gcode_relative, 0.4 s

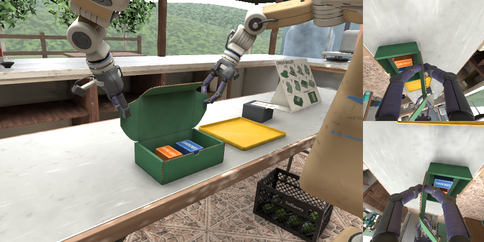R 599 -155 972, 23 42 -88, -97 6 -23, 0, tips 0 -8 145, 0 7 146. L 605 151 972, 22 -43 -88, 97 3 23, 0, tips 0 6 145, 0 -8 146. Base. Camera -16 451 1183, 73 -60 -32, -62 -78 4

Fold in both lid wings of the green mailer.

T1 G91 G1 X-20.8 Y6.8 Z-1.8 A4.8 B1.3 C-23.8 S0.0
T2 G91 G1 X-22.4 Y-5.8 Z-1.1 A-4.8 B1.3 C24.4 S0.0
